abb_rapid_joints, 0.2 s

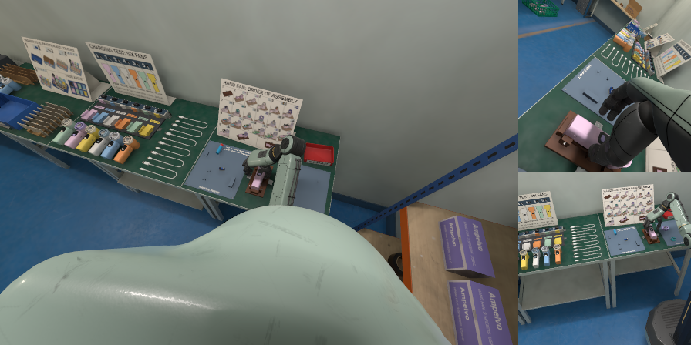R joints -5 11 105 39 -108 -70, 497 164 894, 0 0 -100, -1 100 0, 57, tips 20 18 149, 31 94 150, 8 94 150, -14 48 79. Torso joints 686. Base. Head 19 60. Camera 94 21 1649, 47 16 -87, 32 -95 0
MoveAbsJ [-5.3,11.0,104.9,39.2,-107.6,-70.1], vmax, fine, tool0;
g_MoveTo 56.8;
Set_thumb [19.5,18.2,148.7];
Set_index [31.0,94.1,149.9];
Set_middle [8.3,94.2,149.9];
Set_ring [-13.7,48.2,79.2];
Set_torso [685.9];
Set_base [0.0,0.0,0.0];
Set_head [18.7,60.0];

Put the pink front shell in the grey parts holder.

MoveAbsJ [-5.3,9.9,103.4,38.7,-105.6,-71.9], vmax, fine, tool0;
g_MoveTo 51.9;
Set_thumb [19.5,20.2,148.7];
Set_index [30.2,92.7,149.9];
Set_middle [8.3,92.9,149.9];
Set_ring [-13.7,48.2,80.2];
Set_head [18.6,60.0];
